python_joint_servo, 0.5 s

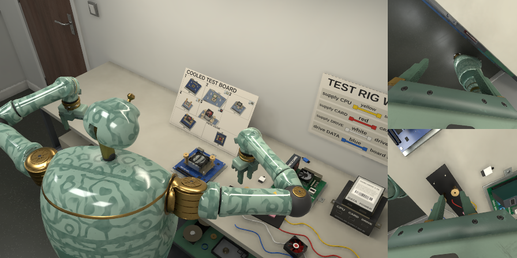R joints 75 78 -67 121 122 -112 -151, 395 -369 961, 0 0 -100, 77 -64 0, 36. L joints 104 73 -80 121 146 -129 95, 395 339 1064, 0 0 -100, 0 -100 0, 110. Torso joints 308. Base. Camera -532 -437 1981, 73 22 -64, 27 -96 -2
right.servo_j([1.304, 1.356, -1.175, 2.110, 2.135, -1.959, -2.641])
right.gripper.move(0.036)
left.servo_j([1.815, 1.273, -1.391, 2.103, 2.548, -2.248, 1.656])
left.gripper.move(0.110)
torso.move(0.308)
base.move(0.000, 0.000, 0.000)

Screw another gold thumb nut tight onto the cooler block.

right.servo_j([1.234, 1.389, -1.183, 2.096, 2.049, -1.865, -2.730])
left.servo_j([1.816, 1.272, -1.391, 2.103, 2.548, -2.249, 1.658])
